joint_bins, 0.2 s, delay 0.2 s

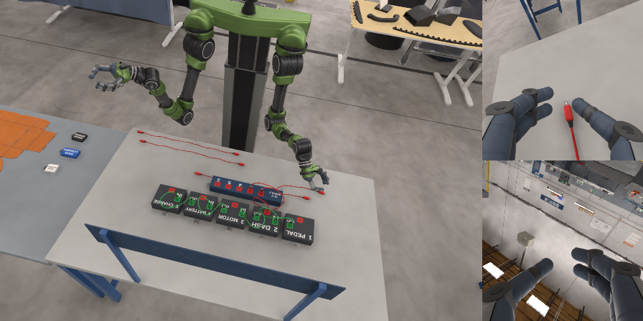R joints 25 19 141 137 46 91, 545 -476 519, 92 -31 22, 38 80 -46, 23, tips 0 -21 145, 12 19 146, -12 20 147. L joints 28 -4 124 -3 -71 106, 453 529 73, 8 79 -60, 90 -32 -30, 23, tips 0 20 145, 12 -20 147, -12 -20 147. Torso joints 587. Base. Camera 1325 208 1203, -63 -8 -78, -22 97 8

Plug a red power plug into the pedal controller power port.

128 128 128 128 128 128 46 128 128 128 128 128 128 128 128 128 128 126 124 128 134 129 46 128 128 128 128 128 128 128 128 128 128 128 128 128
